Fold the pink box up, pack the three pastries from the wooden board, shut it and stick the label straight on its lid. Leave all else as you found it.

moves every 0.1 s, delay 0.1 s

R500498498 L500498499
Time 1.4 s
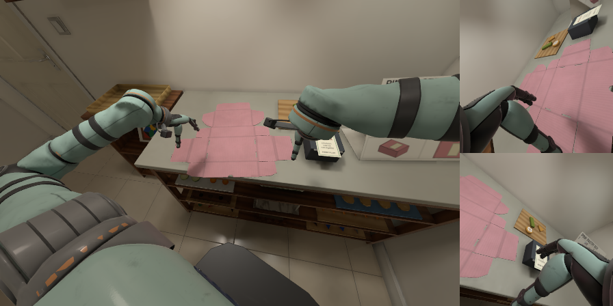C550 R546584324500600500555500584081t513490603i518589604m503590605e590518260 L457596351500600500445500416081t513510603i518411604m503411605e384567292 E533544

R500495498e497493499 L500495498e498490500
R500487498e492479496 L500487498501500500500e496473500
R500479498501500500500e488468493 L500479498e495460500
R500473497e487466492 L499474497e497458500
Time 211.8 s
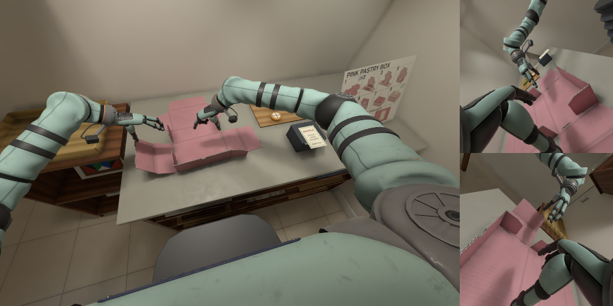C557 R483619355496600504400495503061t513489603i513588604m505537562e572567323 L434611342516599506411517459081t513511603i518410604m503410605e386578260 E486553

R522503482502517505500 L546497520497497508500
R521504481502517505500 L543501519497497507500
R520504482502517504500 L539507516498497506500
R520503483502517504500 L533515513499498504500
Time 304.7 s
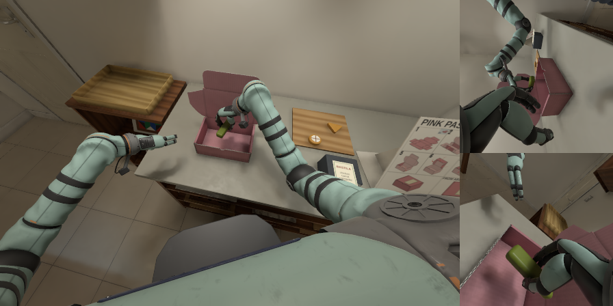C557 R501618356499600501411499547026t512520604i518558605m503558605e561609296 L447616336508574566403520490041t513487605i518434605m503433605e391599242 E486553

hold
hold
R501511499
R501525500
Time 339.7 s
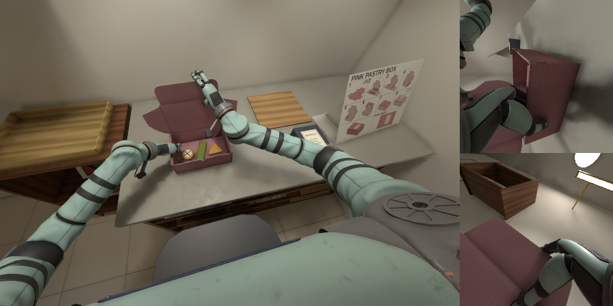C557 R479584367446537576479407530081t512489603i518589604m503589605e578597305 L445635341484577562403500475010t513470604i518448605m503448605e398604245 E486553

R501506489512500509500t501500500 Lt500493498i499506499m500504499
R501508489511500508500 Lt501486494i499510497m500506498
R501510490510500507500 Lt502483492i499511496m500506497
R501512491507500505500i499493503 Lt502484493
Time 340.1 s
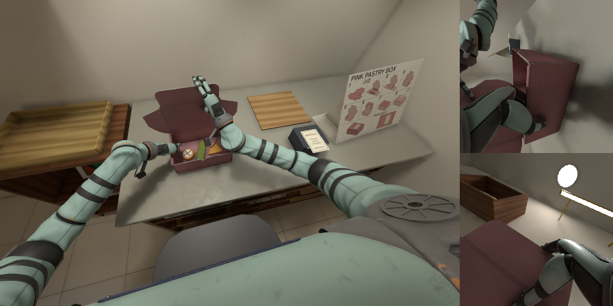C557 R479585363442514581492401512081t513489603i518596602m503589605e575604299 L445635342484577562403500475005t513468604i517450605m503450605e398604246 E486553

R502513490504499503500t501501500i499489504 Lt502484493i500510496m500506497
R504516489500500500500t500501500i499485506
R506519489496500497500i499482507 Lm501506498
R507519488493500495500t499499500i499481507
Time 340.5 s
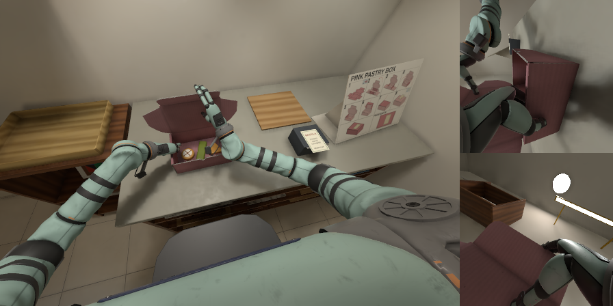C557 R480590358442510581494401509081t513490603i518597601m503589605e576607295 L445636342484577562403500476005t513468604i518451604m503450604e398604246 E486553

R508518487490500493500i499484505
R509517487489500491500
R508517489488500491500
R506517493490500493500i499496501
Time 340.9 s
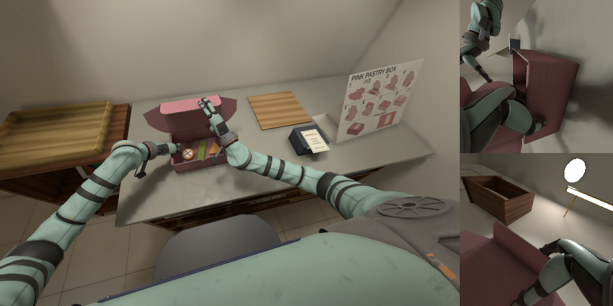C557 R483599352444529578483404523081t513489603i518583606m503589605e582609289 L446635341484577562403500476005t513467604i518451604m504450605e398604246 E486553

R503518497493500495500i499497501
R501516500495500497500i499497501
R501513501497500498500i499496501e500499501
R501508501
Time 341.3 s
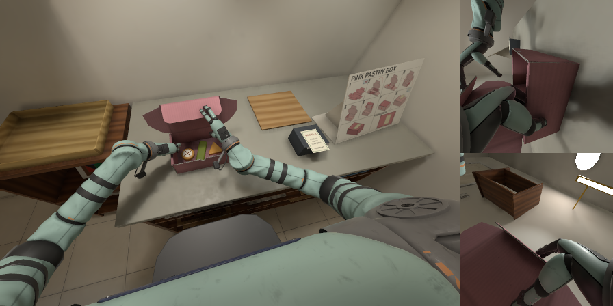C557 R484606351446539574477408532081t512489603i518586605m503591605e583610287 L445635341484577562403500476005t513468604i518451604m504450605e398604246 E486553

Ri499497500
Ri499499500
Ri499500500m500498500
Ri500501499m500497500
Ri500502499
Rm500497501
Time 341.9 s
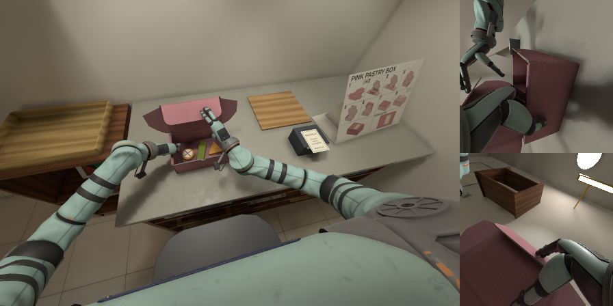C557 R484608351446540574476408532081t512489603i517586605m503591605e584610287 L445635341484577562403500476005t513468604i518451604m504450605e398604246 E486553

Ri500502499
Ri500503499m500496501
Ri500504499 L501498500
hold
Ri500503499m500495501
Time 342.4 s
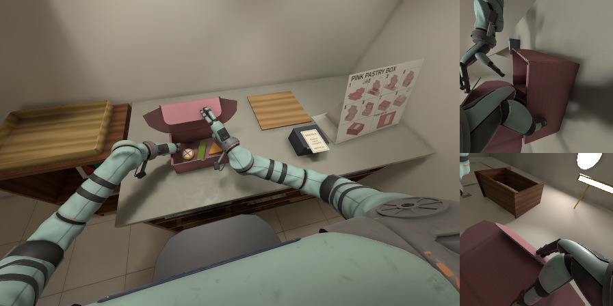C557 R484608351446540574477408532081t512489603i518588605m504592605e584610287 L445635342484577562403500476005t513468604i518451604m504450605e398604246 E486553

Ri500501499m500494501
Ri500499500
R502498494m500493502
R505495484m500492502
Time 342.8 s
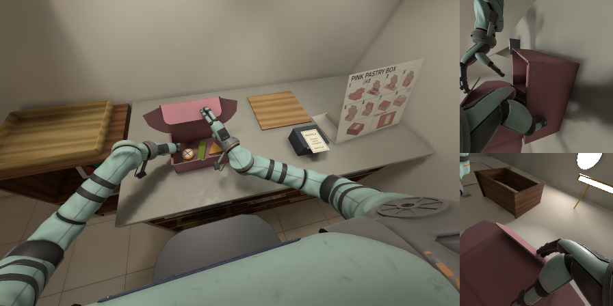C557 R484608351446540574477408532081t512489603i518589604m504592605e584610287 L445635342484577562403500476005t513468604i518451604m504450605e398604246 E486553

R508493476499500499500t500501500 Lt501492498i500505499m500503499
R511492471498501496500m500492501e514499490 Lt499500500i500501500m500501500
R514493475497502491500t500502501i500494502m500498500 Lt500501500i500499500m500499500
R517497485494503483500i500498501m500498500 Lt500501500i500498500m500498500
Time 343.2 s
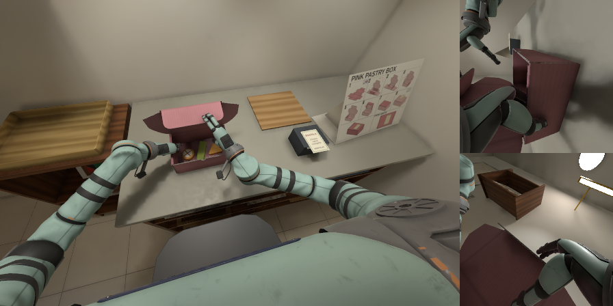C557 R488605340449544574473410535081t513490603i518588604m504587606e588610283 L446635342484577562403500476007t513469604i518450605m504450605e398604246 E486553

R518501492492504478500t500503501i500498501m500496499 Lt500501500i500498500m500497500
R519503494492504476500e511484516 Lt500502500i500497500m500497500
R519503494492504476500t500505501i500496501m499500500e507485517 L502491493t500504500i500496500m500496500
R519503494491505476500t500510502i500494501m500499501e501490514 L505478482t500510500i500491500m500492500
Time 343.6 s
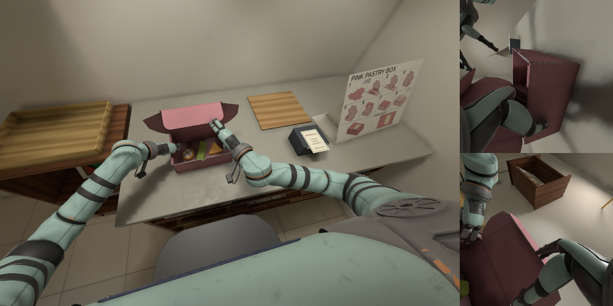C557 R497607337472565570448428546081t513493604i518586605m504586605e595605286 L446635341484577562403500476012t513471604i518447605m504446605e398604246 E486553

R518503493491505476500t500510502i500494501m500499501e495494512 L505469476t500506500i500495500m500497500e491496488
R518503493492504476500t500509501i500495501m500498500 L501467475500501500500t500509500i500493500m500494500e488493489
R517502494492504476500t500497499i500502499 L491467477501504500500i500497500
R517502496491504476500t500496499i500500499m500496500 L477467481501507500500
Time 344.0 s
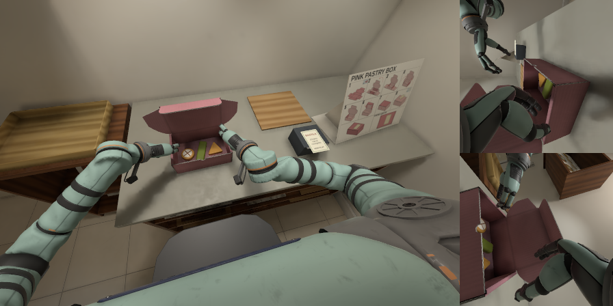C557 R506609334503579562430457557066t513504606i518579607m503584606e594601291 L446622331485577563403500477028t513480604i518439605m504440605e393602241 E486553

R516500500491500478500t500498499m500495500 L468468487501510500500t500503500i500499500
R514496507492496481500i500498499 L465470493502512500500m499499500e473466489
R513492515492490484500i500497500m500496500 L466473504502515500500t500503500i500497500m499497500e483473499
R512488521491485487500i500499500m500499500 L469478519502518500500m500498500e493481516
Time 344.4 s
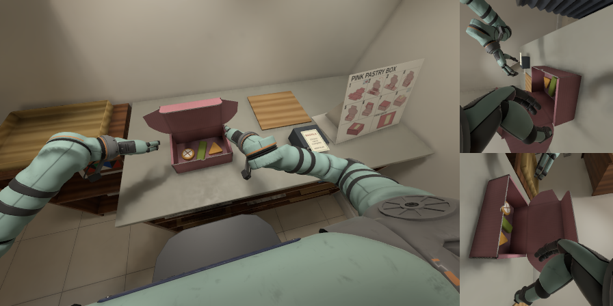C557 R514609335526581552419489557066t513501605i518578605m503580605e591600296 L433609327495575566400500493034t513484604i518437605m503437605e381588235 E486553

R512485526490481490500t500506501i500496501m500497500 L473482532502520499500t500504500i500496500m500496500
R511484528489479491500t500503500i500498500m500497500 L476485539503521499500
R510483528490479492500i500497500m500496500 L480487537503519500500t500503500i500497500m500497500
R509483528491479493500 L484489529502515500500
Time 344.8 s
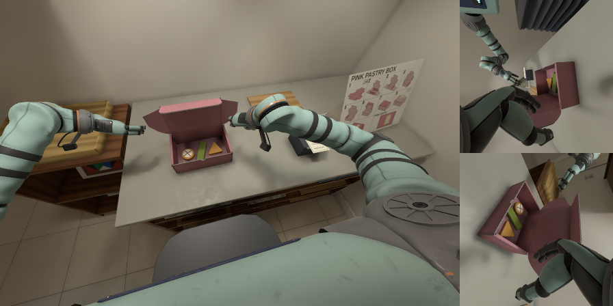C557 R518603346525584548405511531059t513504605i518575606m503576605e598583305 L422602342517572567403501524042t513488604i518433605m503433605e381582247 E486553

R508485525493478495500t500501500i500498500m500497500 L490492517501509500500
R507487521496478498500t500500499i500501500m500499500e501490504 L497496506501504501500
R506492518500478501500t500504500i500498500m500498500
R505497515503477505500t500499500i500499500m500498500 L501498498
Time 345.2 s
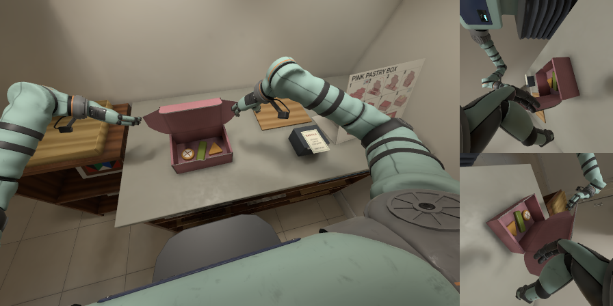C558 R521598357514587547402518496056t513505605i518574606m503574606e601572308 L419600348526571565407500536044t513489604i518432605m503432605e385578259 E486553

R504500514505477508500t500503500i500497500m500497500 L500498498500499500500
R504501515506477509500t500504500i500499500m500498500
R504502515506477509500t500500499m500498500
R503502514506477509500t500500499
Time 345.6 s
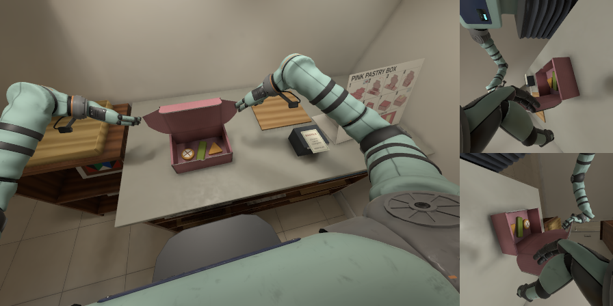C557 R522598365486583553408508463051t513508605i518572606m503571606e602576306 L418600348525571566406500535044t513489604i518432605m503432605e384578259 E486553

R503502514507477509500t500506500i500496500m500497500
R503501514507477509500t500503501i500499500m500498500
R502500513506480508500
R501500510504485506500i500498500
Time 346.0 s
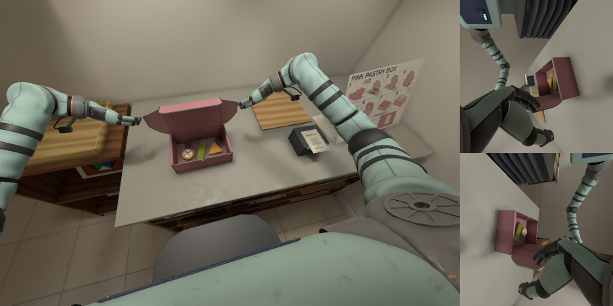C558 R522599371456574550425501433046t513511605i517570606m503568606e597581307 L418600348525571566406500535044t513489604i518432605m503432605e384578258 E486553

R501500506503490504500
hold
hold
hold
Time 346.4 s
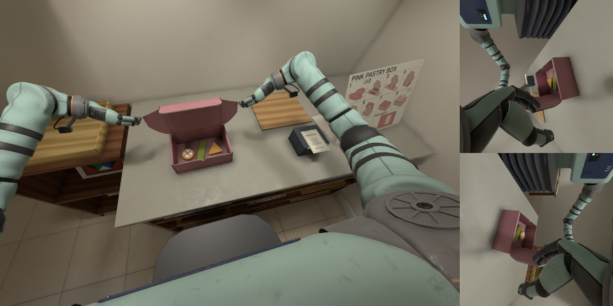C558 R522599374446570546434499425046t513510605i517568606m503568606e593581309 L418600348525571566406500535044t513489604i518432605m503432605e384578258 E486553

hold
R494499497501500500500 L507500500501500500500
R487500495502500500500 L514500502502500500500
R482501494503500500500 L518501502503500501500
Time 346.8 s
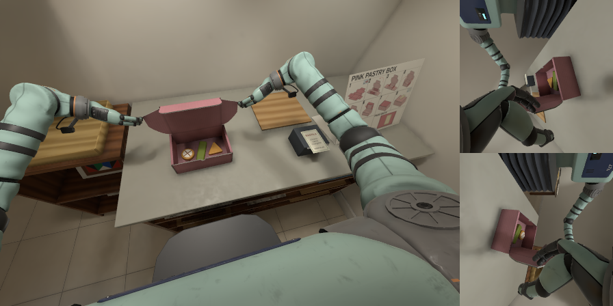C558 R520600373446570547434500425045t513510605i517568606m503568606e592581310 L420600348525570566407500535044t513489604i518432605m503432605e385578258 E486553

R480501492503500501500m500499500 L521501502503500501500i500501500m500501500
R480501492t500502499i500498499m500498499 L521501503
R481501493t500509499i500493499m500496499 L520501503t500498500
R483501493t500500499i500499500m500499500 L518501502t500499500m500501500
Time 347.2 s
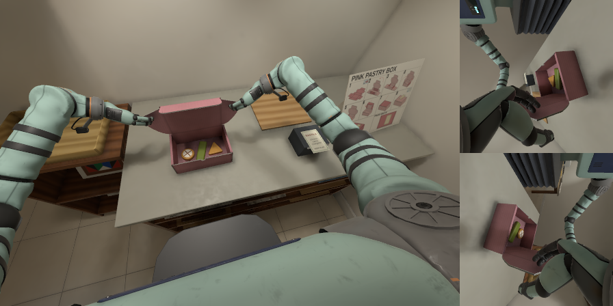C557 R512601371446568549434502425042t513512605i517566605m503567605e589584309 L429601350524569568406498535044t513489604i518433605m503433605e387581260 E486553

R486501494t500508499i500495500m500496500 L514500501t500497500i500502500m500503500
R492500495t499500500i500500501m500498500 L508499499t500496500m500502500
R498498496t500505500i500497500m500499500 Lt501487498i499508499m500504499
R501498496t501514497i500491498m500497499 L502499497t500496500i500504500m500504500
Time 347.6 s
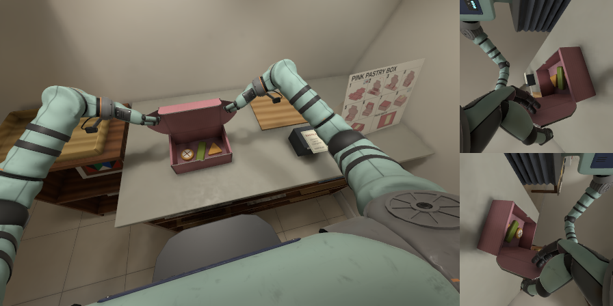C558 R507602368446568549434502425035t513516604i517563606m504564605e586586310 L434602351524569568406498535038t513485604i518435605m503435605e389582261 E486553

R501498496t501518496i500489497m500496499 L502499496t500502500i500504500m500501500
Rt502523493i500486496m500493498 Li500503501m500499500
R500499497t502516494m500494498 L501498497
R500499496i500493498m500491498 L501498496i500504500
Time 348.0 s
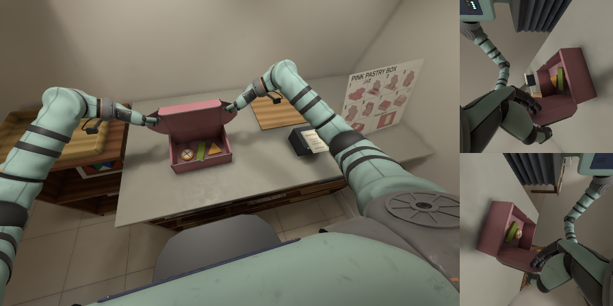C558 R507601368446568549434502425010t514533601i517550602m504562604e587586309 L435602350525569568406498535034t513485604i518440605m504436605e389583261 E486553

R500499496t502510495i500493497m500491497 L501499496i500505500
R500499496t502516493i499487495m500485496 L502499496i500505500
R500498496 L502498496i500505500
R500498496t503517493i499488496 L502499496i500505500
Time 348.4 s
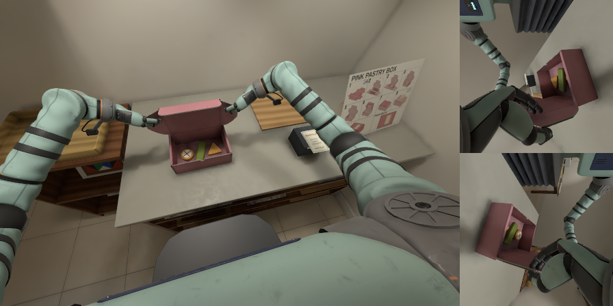C558 R507602366445568549434502424005t513534600i517547602m504556603e588586309 L435602349525569568406498535033t513486604i518446605m503435605e388583260 E486553

R500499496t503519492i500487495m500489497 L502499496i500505500
R500498495t504520491 L503498496i500505500
R499498494t504521490i500486494m500490497 L504498496500499500500i500506500
R498498495499502500500t504522489m501489496 L505499496499498500500i500506500
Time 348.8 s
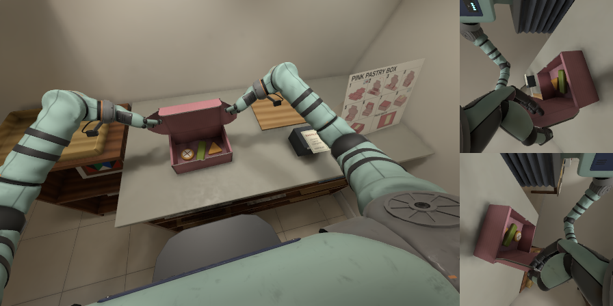C558 R507601364446568549434502425002t513535601i518545602m503553604e589587308 L436602347524569568406498535031t513487604i518452606m503435605e388583259 E486553

R497498495498504499500i499485493m501489496 L505498497498496499500i500506499
R495498494497508499500 L506497497497492499500t501489499i500505497m500503499
R494497494497513500500t504523488i499485492m500489495 L508497498497488499500t502478496i499510494m500507499
R493497494496515499500 L509497498497485499500t503468490i499515491m500510497
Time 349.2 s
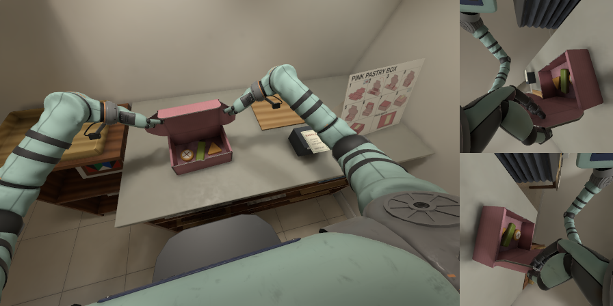C558 R505602363451570551428500431000t513534602i518544603m504551604e590587307 L438602346518571568403500526022t513483604i518459604m504437605e387584258 E486553

R492497495496516499500e498503499 L510497499497484499500t503477492i499512493m500507498
R490496496497517499500e496504499 L511497501496483499500t502487496i499512493
R489496496497517499500t503524488i498484492m500493498 L512496502496483500500t502487495i499513492
R489498495498517498500 L512497501498483501500t503484493i499515491m500501500
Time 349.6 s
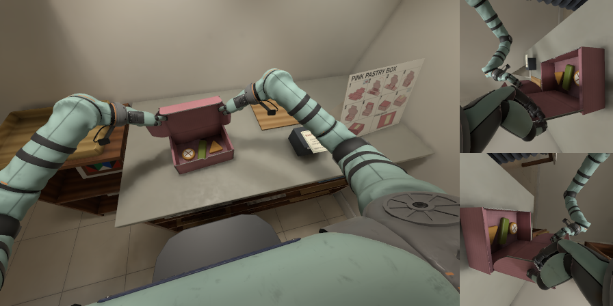C557 R502601362466574558413498451000t514535602i518544603m504547603e590588306 L442601347502575566400502501006t513472602i517461602m504445602e386583257 E486553

R489498494499516499500i498482490m500496498 L513498501499484501500t503483493i499514492
R489497494500513500500 L512497501500486501500t503478491i497519491m500507499
R490498495501511499500 L511497501501488501500
R491499497501509499500t499522488i498479488m500498499 L510498502500491501500t504476490i497520488m500506499
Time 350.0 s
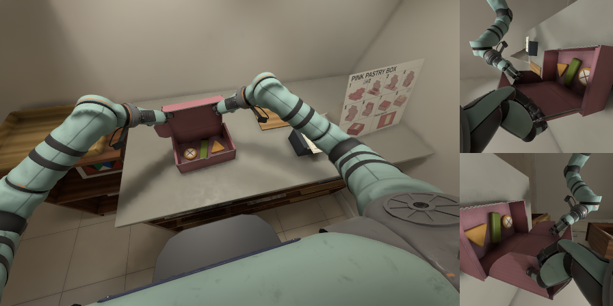C557 R498601360481575563404499472000t516537602i518546604m504545603e587589307 L446601348487576564402501478004t512472602i517463603m504449602e388583259 E486553

R491498498500507500500 L508499503500493501500t504473489i497520487m500505499
R492498498500506499500 L507498503500494501500t504472488m500504500
R493499498500504499500 L506498503500495501500
R496499498500502500500m501500500 L505498501
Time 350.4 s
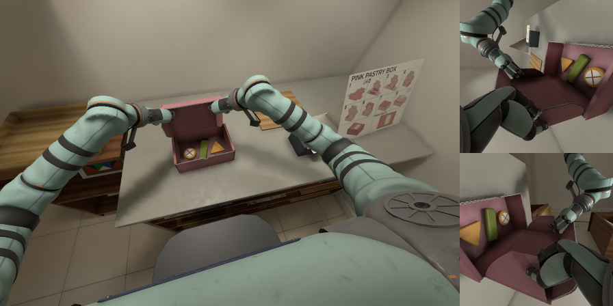C557 R495601360489575565402500482000t517536602i518546604m503544602e583591308 L449601349480576562405500469001t513473603i517464603m504455601e391585262 E486553

R498499498
Rt497521488i498478487
hold
Lt501478492i498515491
L502497499t500492498i499505497
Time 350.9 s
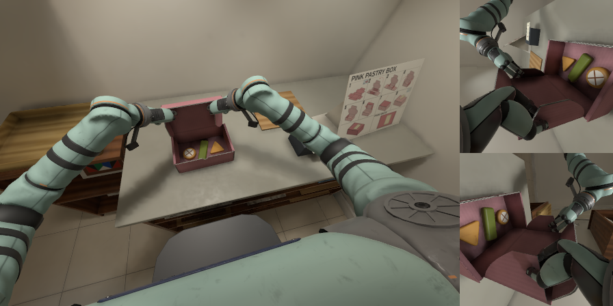C557 R494601360490575565401500485000t516536602i518546604m504544602e582591308 L450601349478576561406500466000t514473603i517464603m504456601e392586263 E486553

Rt497521489m499501501 L502497498t500501500i500499500m500499500
L503498495m500498500
L503498492t500501499i500499500m500497500
Rt496519490m500495497 L503499490t500500499i500498501m500497500
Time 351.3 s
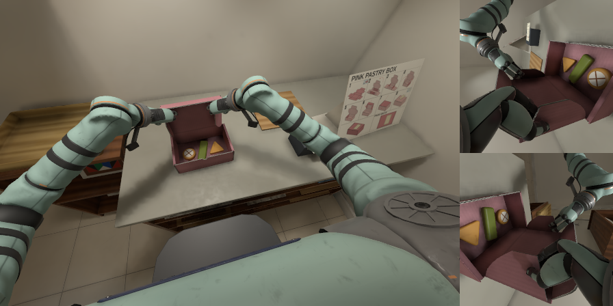C557 R494601360490575565401500485000t516537602i518546604m504545603e582591308 L450601349478576561406500467005t513477604i517463603m504455601e392586263 E486553

L504499490t500501499i500494501m500495501
L506499491t500499500i501488501m500495502
L508499493t500497500i501487501m500496503
L509499498t500495500i501490501
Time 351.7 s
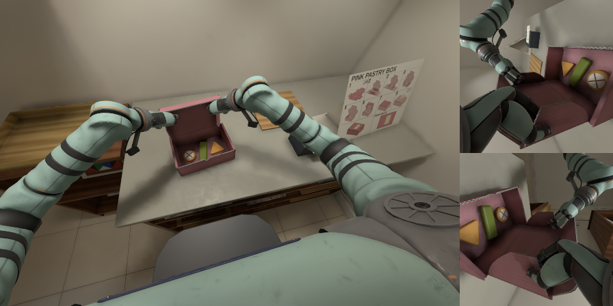C557 R494601360490575565401500484000t515536602i518546604m503544603e582591308 L452601345478576562406500467016t513482604i517457604m504450602e392587261 E486553

L510499501t500493500m500498502
L511499503t501492500
L510499504i500503500m500502500
L504498503t501494499i500505500m500505500
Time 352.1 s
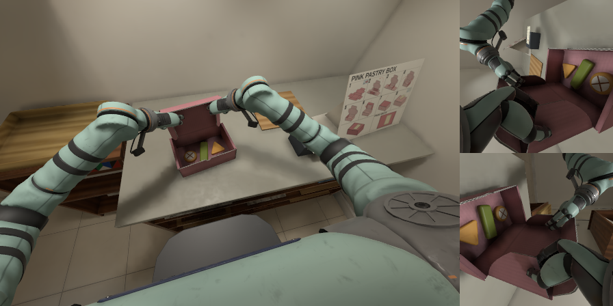C557 R494601360490575565401500484000t515536602i518546604m503544603e582591308 L455601345478576561406500467024t512483605i518447605m503447605e394587263 E486553

Rm500497499 L498498502i500505500m500505500
Lt500496499i500505500m500505500
Li500505500m500505500
Li500505500m500505500
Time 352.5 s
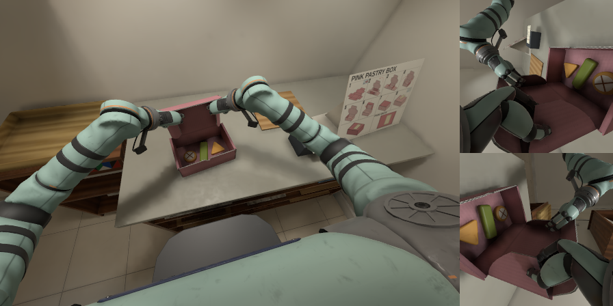C557 R494601360490575565401500485000t515536602i518546604m503545603e582591308 L456601346478576561406500467016t513481605i518453605m503452605e394587264 E486553

Lt500495500i500503500m500500499
Rt496520490i498478487m501497498 Lt500487497i499505497m500501498
Lt502475492i498512493m500505497
Lt503465485i498517490m501509496
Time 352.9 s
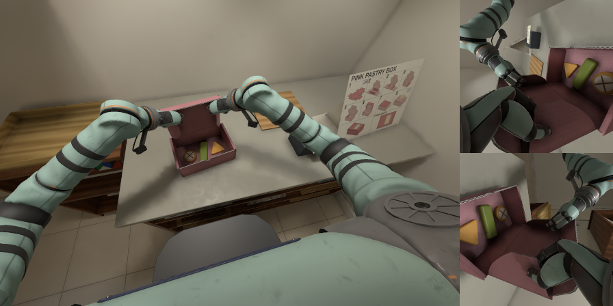C557 R494601360490575565401500485000t514536602i518545604m503545603e582591308 L456601346478576561406500467012t513481605i518458605m503455604e394587264 E486553

Lt503467485m501507496
Lt502469486i500515491m500505497
Li499517491m500503499
R500499497501498500500i498478486m500499499 L501499499501500501500
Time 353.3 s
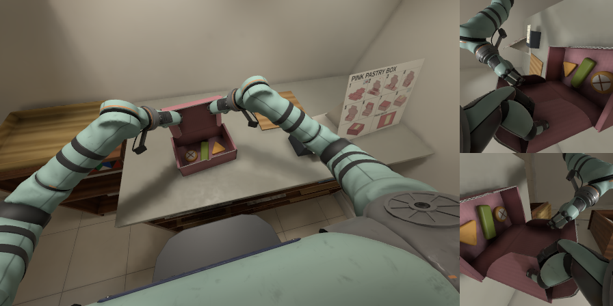C557 R494601360490575565401500485000t514535603i518545604m504544602e582591308 L456601346478576561406500466000t515473603i517460603m504463600e394587264 E486553

R503501492509492503500 L503502494509496503500
R507504487517487505500 L504504488517492506500
R509507483518490505500 L505506485518497506500
R508508482517495505500 L505508484517504507500
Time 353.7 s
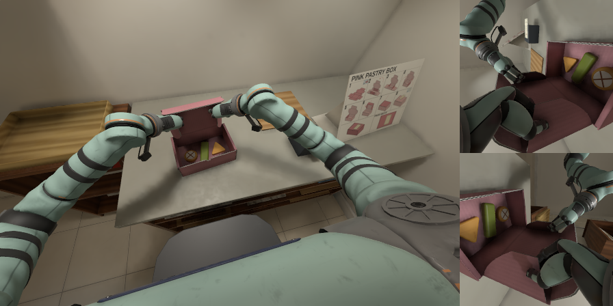C557 R495601358480565573403499475000t514535603i518545604m504544602e587595303 L456602344470566569408500460000t514473604i517461603m505463601e396593260 E486553

R508511481518496505500 L503511482517508508500m499504498
R508514480520496504500e515523460 L502514481518509509500
R509516480521496503500e514520459 L500517481519509509500
R509517481520496503500t496521489m500499500 L498518482519509510500
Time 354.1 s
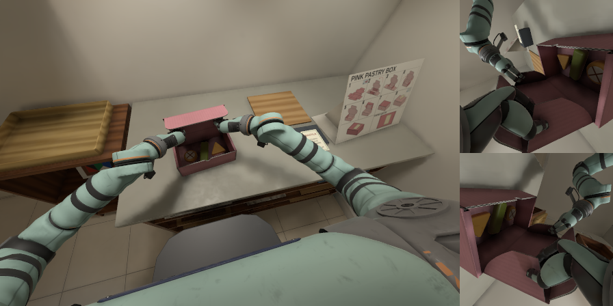C557 R499605351471541586405500469000t514535603i518545604m504544602e594604288 L458605337472543586405500469000t514473604i517461603m505464602e395601247 E486553

R509518483520496502500 L496519485518509510500t501471486i499515491m499504496
R509519485519497502500 L495520488517508509500
R508518488518499502500 L494520489516507509500
R508516490516500502500 L494518491515505507500i499514492m500505497
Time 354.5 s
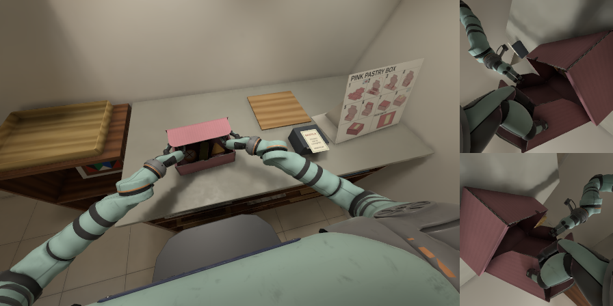C557 R503612344465513593407506464000t514535603i518545604m504544603e600608273 L457612331480514597402495480000t512473603i517462603m504463601e394606231 E486553

R505510494510500501500 L496511494509502504500
hold
L499501500t504472487i499512493m500507496
R500499499 L499501500500500501500
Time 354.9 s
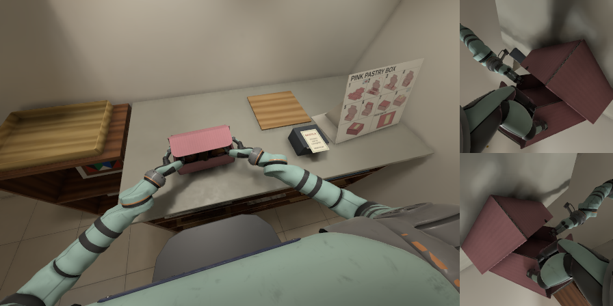C557 R505617342465498594407509466000t514535603i518545604m504545603e601609268 L455617329484500599402491484000t512473603i517463603m505463601e398610222 E486553

Lt502478492i499509495m500505497
Lt501492498i500503499m500502499
Lt500500499i500499500m501499500
Lt500500499i500498500m501498500
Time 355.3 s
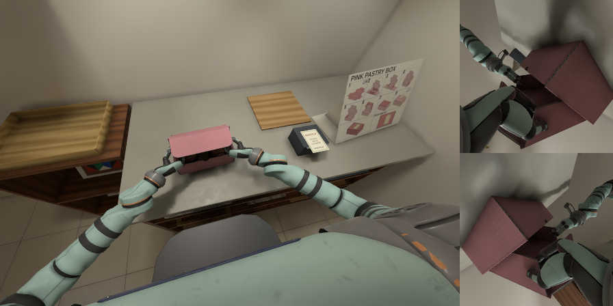C557 R505617342465498594407509466000t514535603i518545604m504545603e601610267 L455617329484499599402490484000t512474604i518463603m503463601e398610222 E486553

Lt500501499i500498500m501498500
Lt501501500i500497500m501497500
L500498499t501503500i500492501m501492501
Lt501503501i500489502m500489503
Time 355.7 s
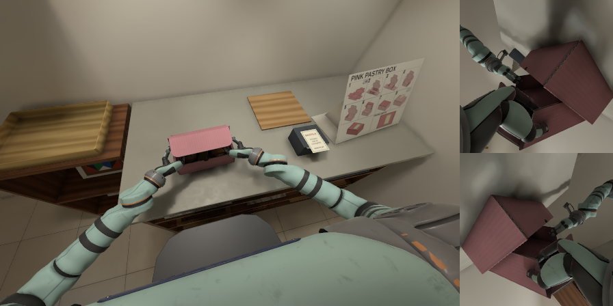C557 R505617341465498594407509466000t513535603i518545604m504545603e601609267 L455617329484499599402490484004t511477603i517460603m505461601e398610222 E486553

Lt501502501i500490502m499490503
Lt501500500i500493501m499493502
Lt501501500i500494500m499493501
Lt501503500i500493500m499493501
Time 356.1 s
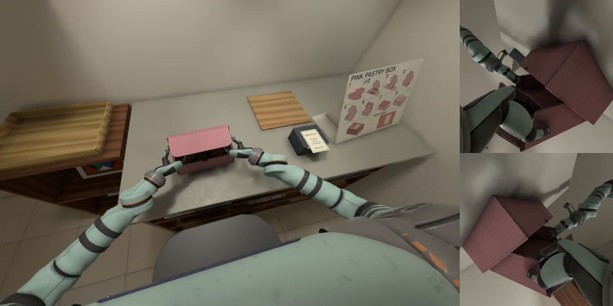C557 R505617341465498594407509466000t513535603i518544604m504545603e601609267 L455617329484499599402490484018t512480604i517449605m505449604e398610222 E486553

Ri498478486m500499500 Lm499494501
Lt500501500
Lt500499500
Lt500498500
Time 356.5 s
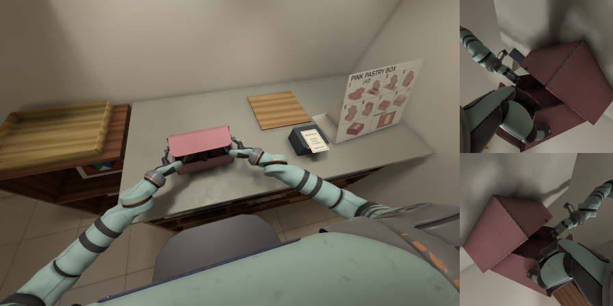C557 R505617341465499594407509466000t513535603i518544603m504545603e601609267 L455617329484499599402490484027t513482604i518442605m504442605e398610222 E486553

L500499496
L503499479
L505499462
L498497459
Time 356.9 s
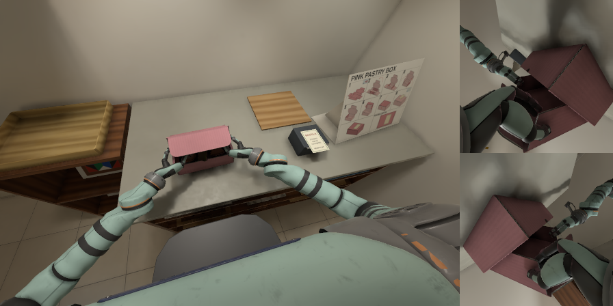C557 R505617341465499594407509466000t513535602i518544603m504545604e601609267 L456617325484500599402490484026t513480604i518442605m503441605e398610218 E486553

L488495464t500501500i500499500
L477491474499500499500t499500500i500500501
L471486485496499498500t500498500i500502500m500502500
L480478500490497495500t500494499i500504499m500503499
